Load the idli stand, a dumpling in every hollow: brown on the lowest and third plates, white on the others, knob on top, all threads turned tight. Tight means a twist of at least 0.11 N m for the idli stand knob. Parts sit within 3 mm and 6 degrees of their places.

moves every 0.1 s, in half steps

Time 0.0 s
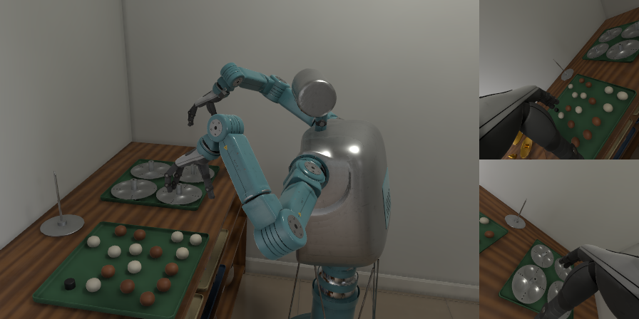C521 R470620638500600500407500537096t515488623i521606624m504606625e538594682 L472624510500600500593500462096t515512623i521394624m504394625e528626459

hold
hold
R493504505494496499500
R483510511484492497500
R473518523476490497500e494546525 Le498500500
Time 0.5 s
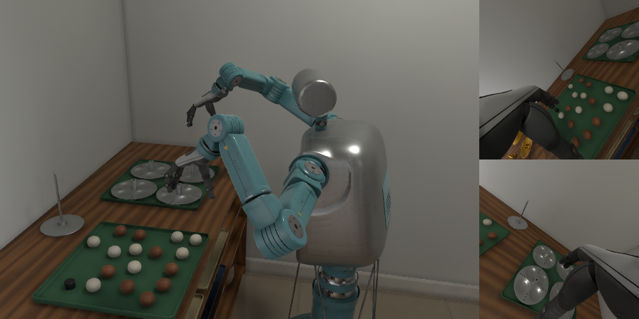C521 R469621639501600495406503535096t515488623i521606624m504606625e538596684 L472624510500600500593500462096t515512623i521394624m504394625e528626459

R461526537468488497500e495564532
R454536553461486500500e500578539
R447546574456488503500e507588542
R446560599455492509500e515600544
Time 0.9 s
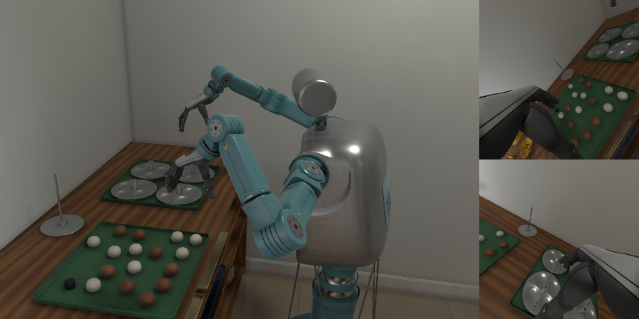C521 R461626646504596473404510525096t515488623i521606624m504606625e538612691 L472624510500600500593500462096t515512623i521394624m504394625e528626460

R451576622458498513500e525602544
R461590643464506517500e536600543
R474602656469514518500e543594538
R490612659476518517500e548590531
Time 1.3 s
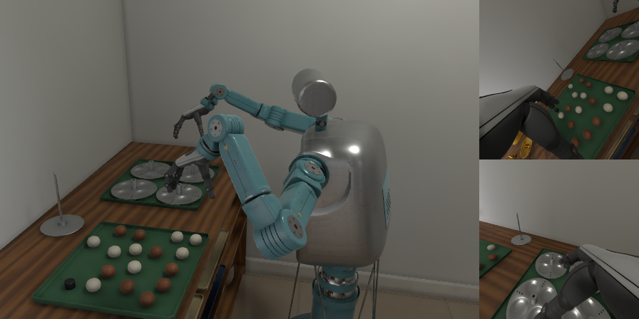C521 R451642672495584447403508523096t515488623i521606624m504606625e545632700 L472624510500600500593500462096t515512623i521394624m504394625e528626460

R507612653484520515500e550578525
R521606638492522510500e547564520
R526590616496520507500e540548513
R526568588499516506500
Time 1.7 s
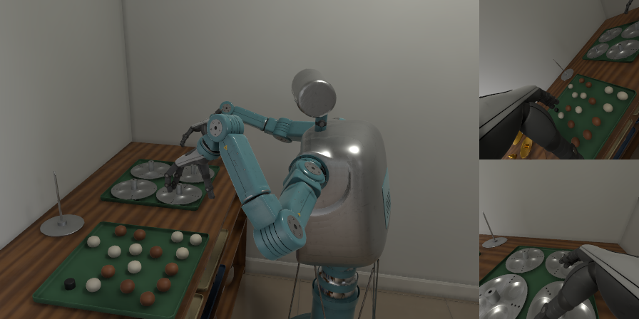C521 R453667705477577440407502537096t515488623i521606624m504606625e554646704 L472624510500600500593500462096t515512623i521394624m504394625e528626460

R519542553501510504500
R509518523
R501504504
hold
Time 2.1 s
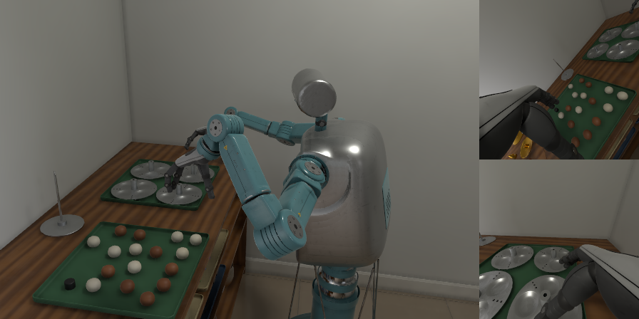C521 R456672712473577441409500541096t515488623i521606624m504606625e557649705 L472624510500600500593500462096t515512623i521394624m504394625e528626460

hold
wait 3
R498498498500502500500
hold
hold
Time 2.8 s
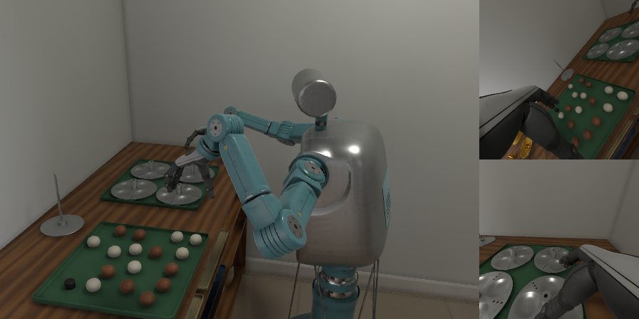C521 R456672712473577442409500542096t515488623i521606624m504606625e557649705 L472624510500600500593500462096t515512623i521394624m504394625e528626460

hold
R500516500t500504501i500496501m500496500
R500532500t500510501i500490501m500490500
R500540498t500511501i500488501m500488500
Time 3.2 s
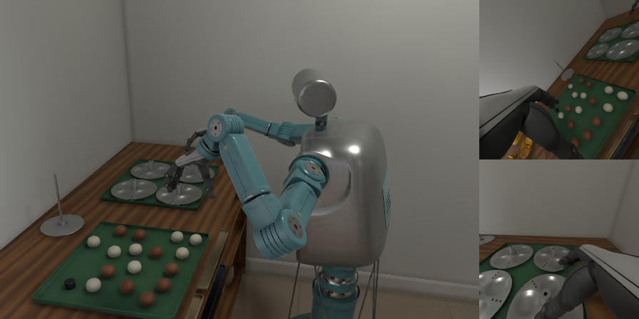C521 R456675712473577442409500542094t515492624i521601625m504602625e557650704 L472624510500600500593500462096t515512623i521394624m504394625e528626460

R500536498t500512500i500488500m500488500
R500522498t500512500i500489500m500488500
Rt500512500i500489500m500488500
Rt500513500i500489500m500488500
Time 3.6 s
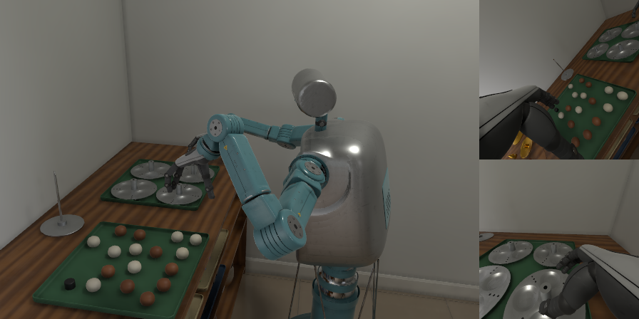C521 R456680711473576442409500542064t515507624i521586626m504587625e558652703 L472624510500600500593500462096t515512623i521394624m504394625e528626460

Rt500512500i500489500m500488500
Rt500511500i500489500m500489500
Rt500503500i500495500m500495500
Rt500502500i500496500m500496500
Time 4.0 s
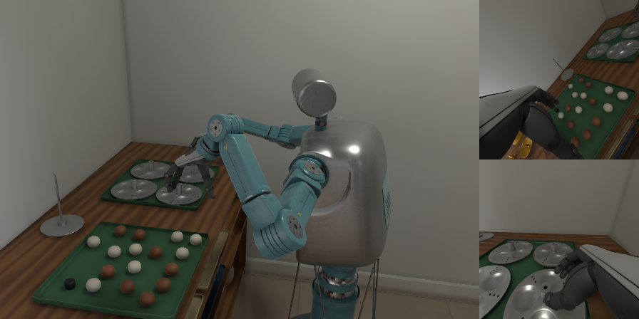C521 R456680711473577442409500542039t515519624i521573626m504574625e558652703 L472624510500600500593500462096t515512623i521394624m504394625e528626460

R500500502t500498500m500499500
Rt500506499i500495499m500497499
Rt500502500i500499500m500499500
Rt500505499i500497499m500498499
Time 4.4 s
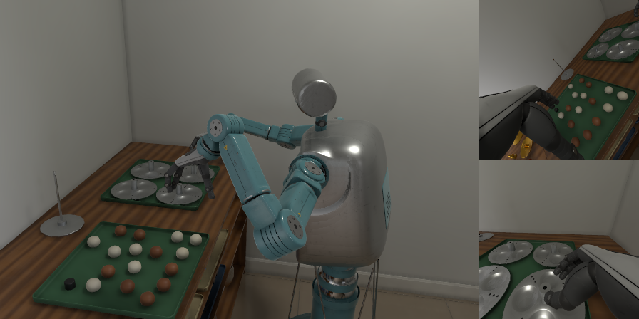C521 R456680712473577442409500542035t515521624i521570625m504572625e557652703 L472624510500600500593500462096t515512623i521394624m504394625e528626460

Rt500500501i500502500m500500501
hold
R500506498t500499500
R497516493
R493532486500498498500
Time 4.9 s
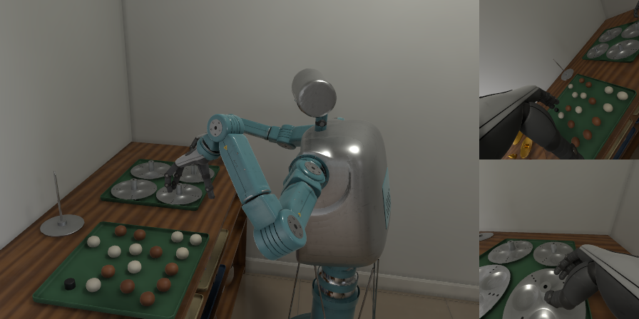C521 R455682711473577442409500542035t515522624i521572625m504572626e557653703 L472624510500600500593500462096t515512623i521394624m504394625e528626460

R489550477
R489554473500500500500t500504500i500496500m500494499
R493542478
R495522487t500504500m500494499
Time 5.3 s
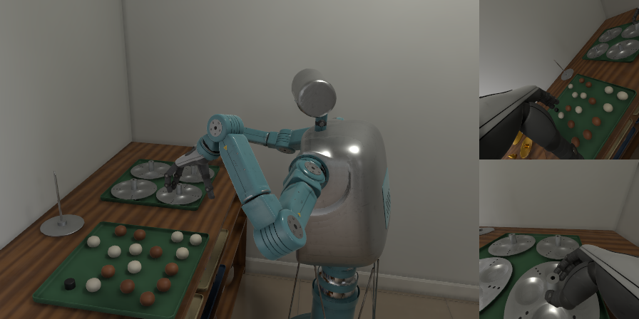C521 R453691706473577442409500542029t515524624i521570625m504568625e556657700 L472624510500600500593500462096t515512623i521394624m504394625e528626460

R497508493t500504500i500501500m500495500
R498502498m500496500
Rt500503500m500501500
Rt500503500
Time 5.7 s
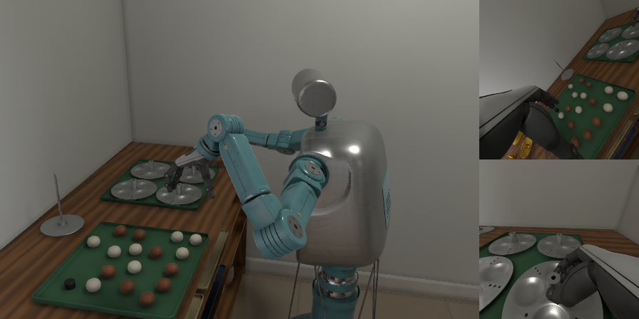C521 R453692705473577442409500542024t515527624i521570625m504564625e556658700 L472624510500600500593500462096t515512623i521394624m504394625e528626460

Rt500504500
Rt500503499i500497500m500498500
Rt501511497i500492499m500494499
Rt501518494i500487497m500492498
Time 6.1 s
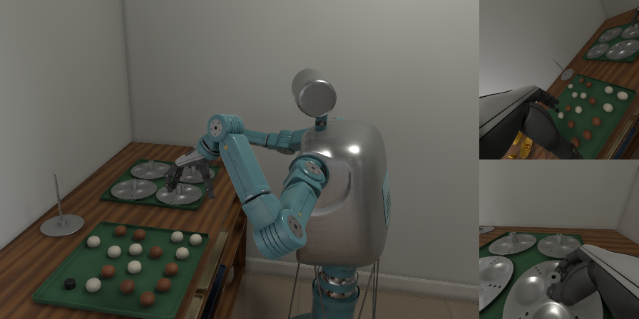C521 R453692705473577442409500542021t516531624i521568625m504565625e556658700 L472624510500600500593500462096t515512623i521394624m504394625e528626460

Rt501519493m500492497
R500490500t501519493i499488496m500492497
R500476500
R502448502t503518494m501491497
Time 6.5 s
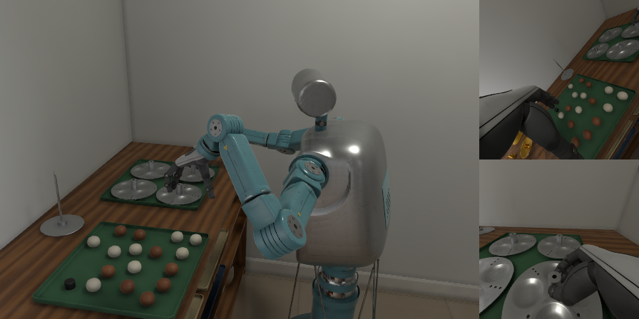C521 R453691705473577442409500542017t515533623i521567625m504564625e556657700 L472624510500600500593500462096t515512623i521394624m504394625e528626460

R505418503500504500500
R517400508500512500500
R535398516500524498500
R549412521502532498500e566472545
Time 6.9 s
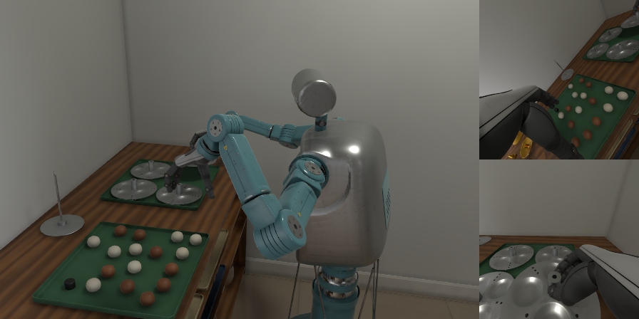C521 R455675707470577444412500547017t515533623i521566625m504564625e562652706 L472624510500600500593500462096t515512623i521394624m504394625e528626460

R555434522502538498500
R557450521502538498500
R557456521500538498500
R555458522500540498500
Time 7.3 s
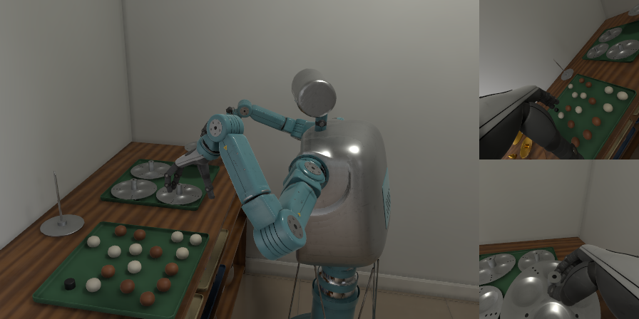C521 R468660712456579457430500571017t515533623i521566625m504564625e575648713 L472624510500600500593500462096t515512623i521394624m504394625e528626460

R555460522500540498500
R555460522500540498500
R556458523500540498500
R555458522501538496500
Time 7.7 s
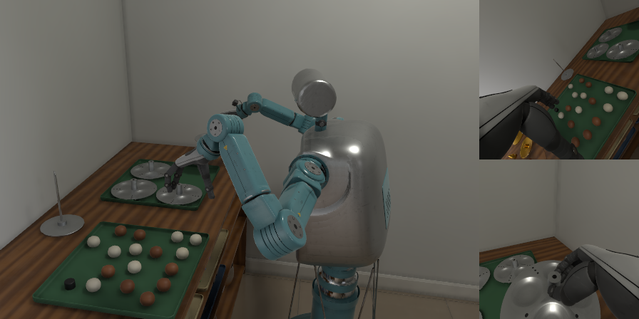C521 R479652718446580472454500589017t515533623i521566625m504564625e584644716 L472624510500600500593500462096t515512623i521394624m504394625e528626460

R551460521501536496500
R543468518500532498500
R530476513500522498500
R517486508500512498500
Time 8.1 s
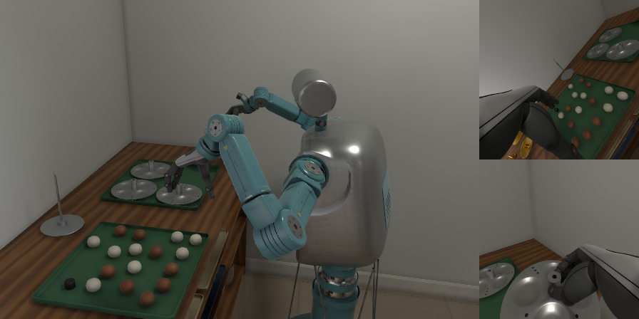C521 R488645722443581485475500597017t515533623i521566625m504564625e586640717 L472624510500600500593500462096t515512623i521394624m504394625e528626460

hold
hold
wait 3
R500500498
hold
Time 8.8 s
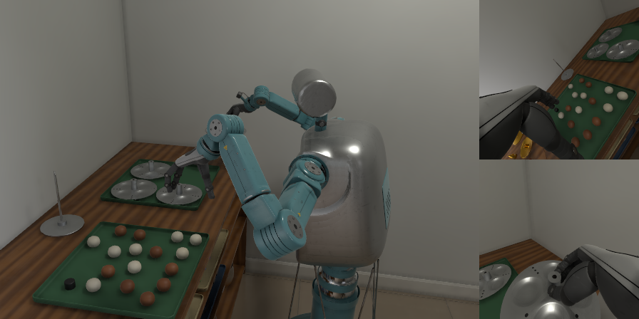C521 R489645722443581486477500597017t515533623i521566625m504564625e586640717 L472624510500600500593500462096t515512623i521394624m504394625e528626460

Rt503517494m500490496
hold
hold
R500500500 L500496500
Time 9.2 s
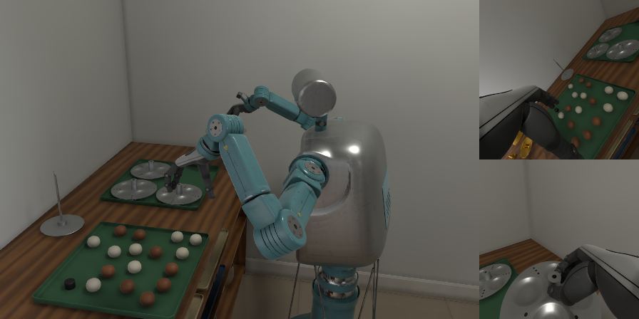C521 R489645722443581486477500597017t516532623i521566625m504563625e586640717 L472624510500600500593500462096t515512623i521394624m504394625e528626460

R498502500e504488499 L502488498e489500504
Re509480496 L502478498e482498506
R502496500e511478494 L502472500e482492506
Re510482494 L500476502e484488507
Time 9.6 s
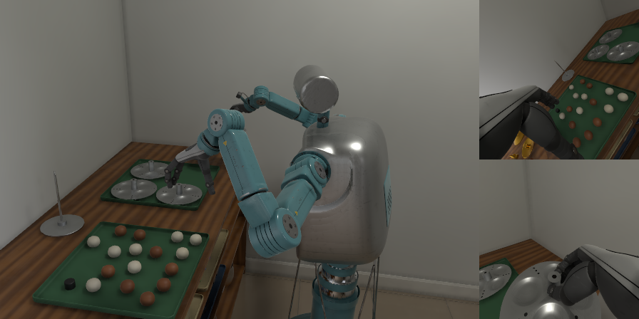C521 R489645722443581487477500597017t516532623i521566625m504563625e588637716 L473620509500600500593500462096t515512623i521394624m504394625e525625461

R500500500 L498484502e486494507
Le489502506
Rt501517495 L498500500
hold
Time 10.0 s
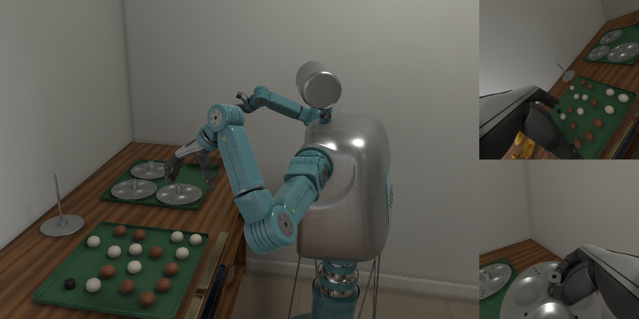C521 R488645722443581486477500597017t516532623i521566625m504563625e588636716 L472618510500600500593500463096t515512623i521394624m504394625e522624462

hold
hold
B501500502
B503499509
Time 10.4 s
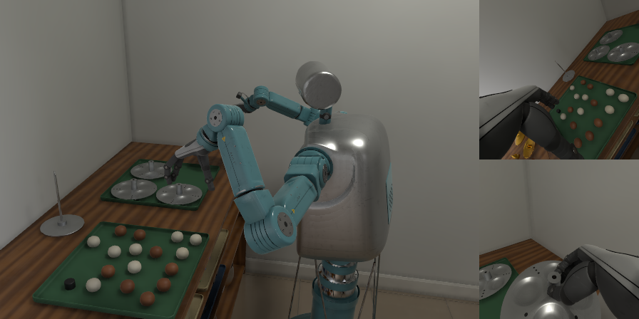C521 R488645722443581486477500597017t515532624i521566625m504563625e588636716 L472618510500600500593500463096t515512623i521394624m504394625e522624462

B506498520
B509498531
B512497540
B514496549
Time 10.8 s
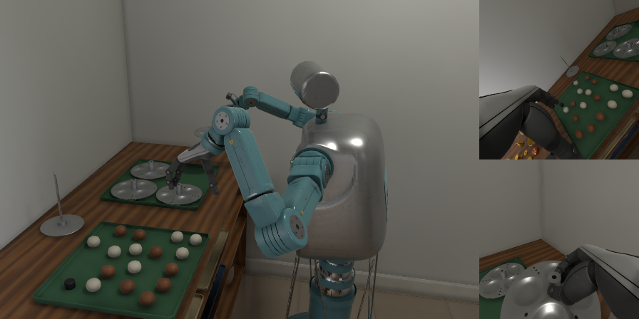C521 R476645716444581482470500595017t515532624i521566625m504563625e573636717 L475618503500600500595500469096t515512623i521394624m504394625e530624458

B517496557
B519496564
B521496569
B522495574
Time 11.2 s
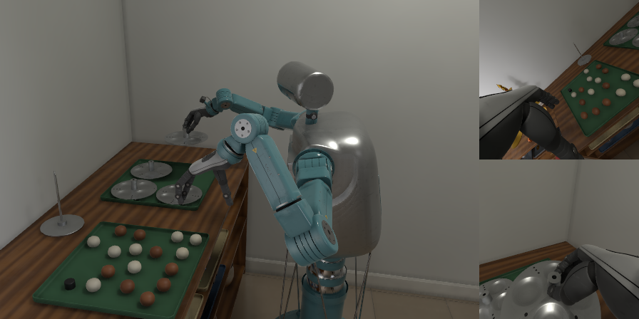C521 R442645693449581471451500587017t515532624i521566625m504563625e540636714 L485618484500600500599500489096t515512623i521394624m504394625e547624452

B523495577
B523495579
B523495579
B523495577
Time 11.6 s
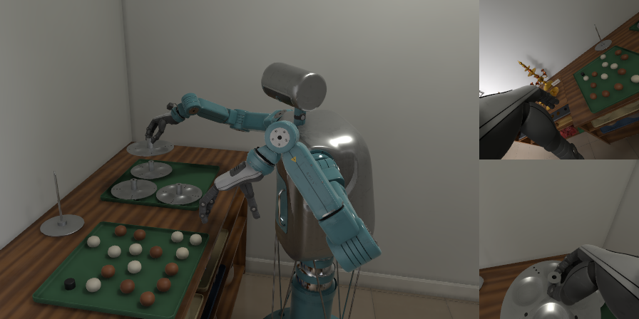C521 R411645659457581460431500573017t515532624i521566625m504563625e500636703 L502618466500600500599500513096t515512623i521394624m504394625e569624449

B523495575
B521495571
B519496566
B518496559
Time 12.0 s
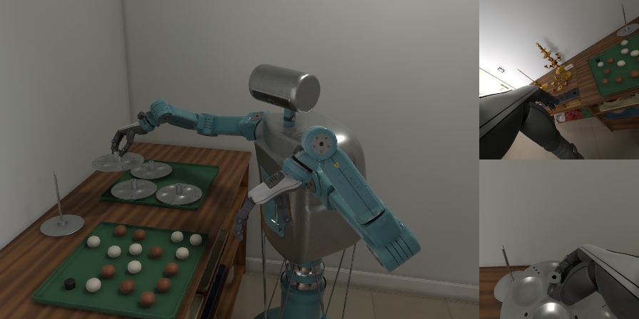C521 R389645621467581452417500556017t515532624i521566625m504563625e467636684 L520618453500600500594500535096t515512623i521394624m504394625e590624451

B516496552
B513497543
Ri500490497m501490495 B510498534
B507498524
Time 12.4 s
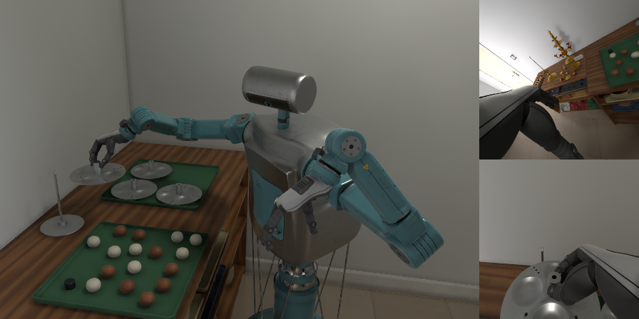C521 R380645596474581448410500544017t515532624i521566625m504563625e449636668 L533618447500600500588500547096t515512623i521394624m504394625e602624455

B504499514
hold
hold
hold
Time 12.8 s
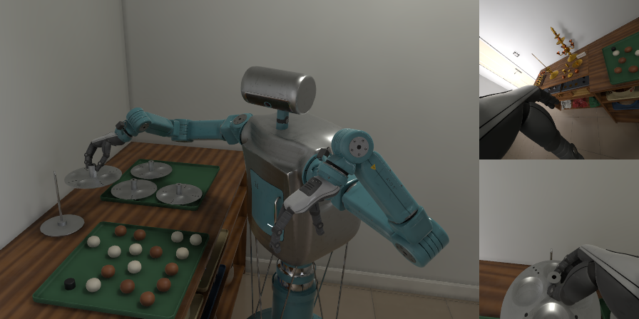C521 R379645591475581447409500542017t515532624i521566625m504563625e446636665 L536618446500600500587500549096t515512623i521394624m504394625e604624456

hold
hold
hold
R500482500
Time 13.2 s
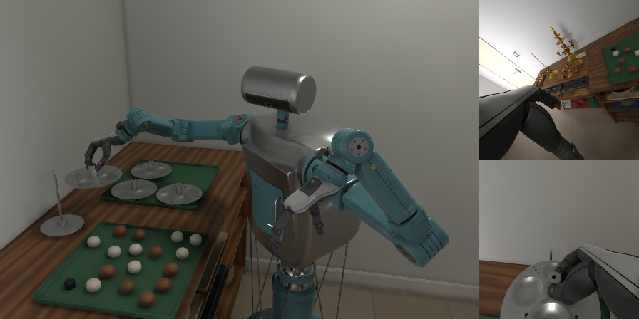C521 R379645591475581447409500542017t515532624i521566625m504563625e446636666 L536618446500600500587500549096t515512623i521394624m504394625e604624456

R494466501
R474448498
R447442497
R417460496
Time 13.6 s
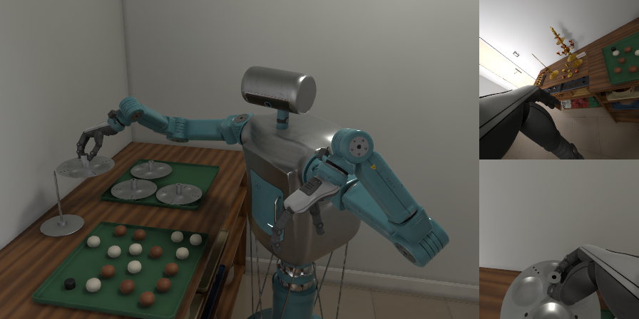C521 R371634591475581447409500542017t515532624i521566625m504563625e443633660 L536618446500600500587500549096t515512623i521394624m504394625e604624456

R397486496
R391502495
R399506494500500502500
R423506497
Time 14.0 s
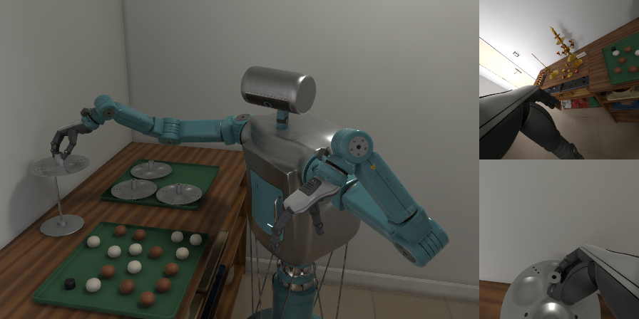C521 R352634590476581447409501542017t515532624i521566625m504563625e437630646 L536618446500600500587500549096t515512623i521394624m504394625e604624456

R449504499
R475500501
R492500498
hold
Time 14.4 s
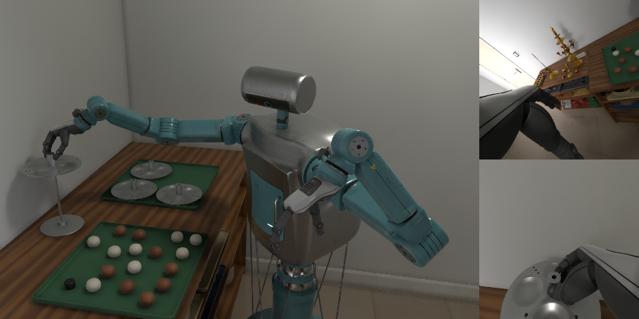C521 R345635590476581447409500542017t515532624i521566625m504563625e435628641 L536618446500600500587500549096t515512623i521394624m504394625e604624456

hold
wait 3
R502498502
R501498504
hold
